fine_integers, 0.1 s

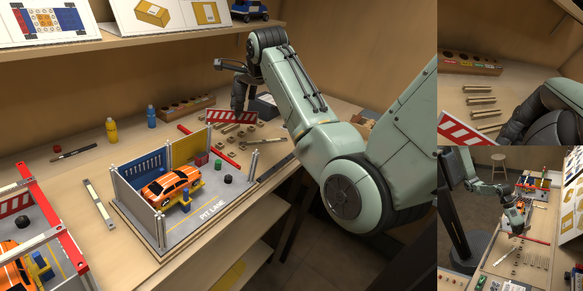R 228 -525 956, 4 -6 -100, -4 -100 6, 0, tips 19 46 148, 30 63 150, 8 64 150, -14 52 68. Base. Camera 326 148 1292, -6 -82 -57, -100 2 8
22798,-52479,95588,30829,-583,602,0,1929,4593,14815,3025,6312,15010,812,6449,14968,-1389,5175,6779,0,0,0

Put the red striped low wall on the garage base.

23166,-50096,96675,30676,-2864,534,0,2066,5544,14533,2976,5798,14816,777,6047,14798,-1384,5093,6832,-1,4,4
